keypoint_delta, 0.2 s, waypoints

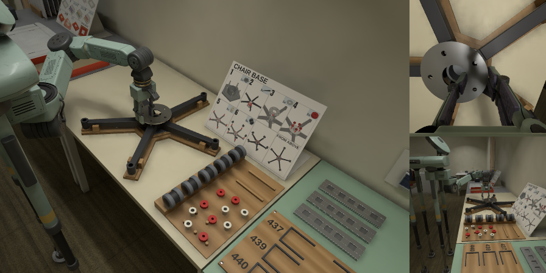R -196 739 961, -1 100 0, -71 0 -70, 41. Base. Camera 828, 4 66 75, 100 -6 0

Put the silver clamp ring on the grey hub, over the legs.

R499507500498499497505499503 B500500500
